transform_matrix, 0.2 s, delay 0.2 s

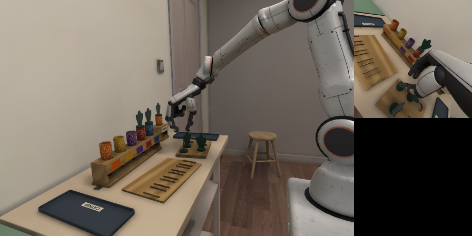R 602 -171 890, 0 0 -100, 91 41 0, 28, tips 22 42 177, 33 91 178, 9 91 178, -14 57 94, -30 55 85. Base. Camera 227 621 1103, 44 -88 -19, -90 -44 -4
matrix: -0.413 0.911 0.003 0.602 0.911 0.413 0.004 -0.171 0.003 0.004 -1.000 0.890; gripper: 0.028; thumb: 0.022 0.042 0.177; index: 0.033 0.091 0.178; middle: 0.009 0.091 0.178; ring: -0.014 0.057 0.094; little: -0.030 0.055 0.085
base: 0.000 0.000 0.000

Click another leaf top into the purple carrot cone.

matrix: -0.413 0.911 -0.004 0.601 0.911 0.413 -0.004 -0.172 -0.002 -0.005 -1.000 0.852; gripper: 0.017; thumb: 0.022 0.047 0.177; index: 0.033 0.086 0.178; middle: 0.009 0.085 0.178
